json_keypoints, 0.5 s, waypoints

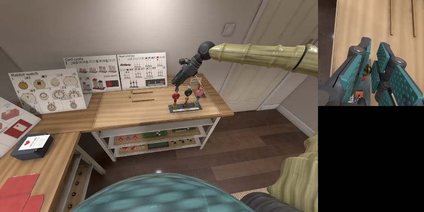R 727 -192 248, 11 56 -82, 98 -20 -1, 13. Base. Head -7 45. Camera 131 -11 651, 70 -9 -71, -12 -99 0
{"arm": {"points": [713.2, -259.3, 346.4, 710.5, -188.6, 248.1, 742.6, -195.3, 247.8]}, "base": [0.0, 0.0, 0.000], "head": [-0.123, 0.786]}

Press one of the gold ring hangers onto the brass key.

{"arm": {"points": [712.7, -258.8, 340.4, 716.2, -189.5, 242.1, 735.9, -193.6, 241.9]}}
